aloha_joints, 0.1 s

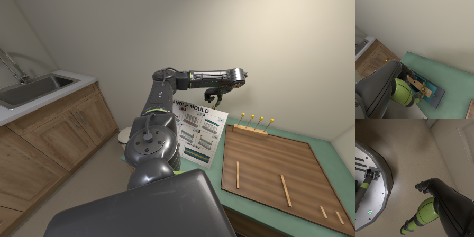R joints 19 27 -108 29 107 -22 20, 123 -332 437, -71 23 -67, 61 -28 -74, 96, tips 15 -12 123, 21 106 124, 4 106 125, -13 107 122, -28 104 102. L joints 96 78 -94 93 57 -107 121, 415 577 1029, 10 3 -99, 33 -94 1, 20, tips 15 -22 124, 15 -72 125, 6 -43 74, -10 -40 66, -21 -39 59. Torso joints 452. Base. Head 73 42. Camera 46 81 1428, 22 71 -67, 96 -29 0
[1.667, 1.353, -1.646, 1.620, 0.995, -1.862, 2.117, 0.21, 0.015, -0.022, 0.124, 0.015, -0.072, 0.125, 0.006, -0.043, 0.074, -0.010, -0.040, 0.066, -0.021, -0.039, 0.059, 0.336, 0.471, -1.878, 0.501, 1.859, -0.387, 0.355, 1.00, 0.015, -0.012, 0.123, 0.021, 0.106, 0.124, 0.004, 0.106, 0.125, -0.013, 0.107, 0.122, -0.028, 0.104, 0.102, 0.452, 0.000, 0.000, 0.000, 1.273, 0.730]

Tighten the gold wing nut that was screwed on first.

[1.691, 1.323, -1.698, 1.603, 1.015, -1.842, 2.156, 0.21, 0.015, -0.022, 0.124, 0.015, -0.071, 0.125, 0.006, -0.043, 0.074, -0.010, -0.040, 0.066, -0.021, -0.039, 0.059, 0.335, 0.470, -1.877, 0.499, 1.860, -0.388, 0.353, 1.00, 0.015, -0.012, 0.123, 0.021, 0.106, 0.124, 0.004, 0.106, 0.125, -0.013, 0.107, 0.122, -0.028, 0.104, 0.102, 0.452, 0.000, 0.000, 0.000, 1.272, 0.730]
